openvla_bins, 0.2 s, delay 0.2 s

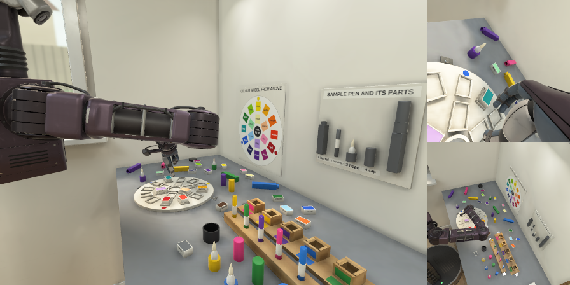R -168 118 864, 24 93 27, -33 -18 93, 36, tips 12 16 104, 20 64 105, 5 63 105, -8 34 55, -18 33 49. Base. Camera 349, -1 -98 -19

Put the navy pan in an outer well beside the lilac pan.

141 122 161 127 139 143 113 128 128 128 128 128 128 128 128 128 128 128 128 129 128 129 128 128 128
